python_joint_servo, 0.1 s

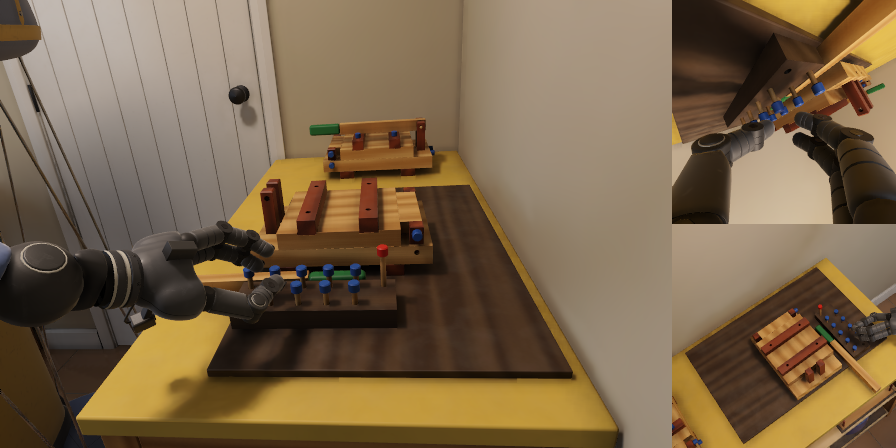R joints 35 79 -101 107 33 10 -1, 575 -438 101, 74 55 -38, -36 81 47, 24, tips 0 -24 177, 15 23 178, -15 23 178. Torso joints 923. Base. Camera 605 -980 394, 12 91 -40, 98 -17 -8
arm.servo_j([0.618, 1.383, -1.766, 1.866, 0.581, 0.172, -0.020])
arm.gripper.move(0.024)
arm.move_thumb(0.000, -0.024, 0.177)
arm.move_index(0.015, 0.023, 0.178)
arm.move_middle(-0.015, 0.023, 0.178)
torso.move(0.923)
base.move(0.000, 0.000, 0.000)

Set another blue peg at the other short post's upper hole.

arm.servo_j([0.614, 1.376, -1.767, 1.859, 0.585, 0.173, -0.020])
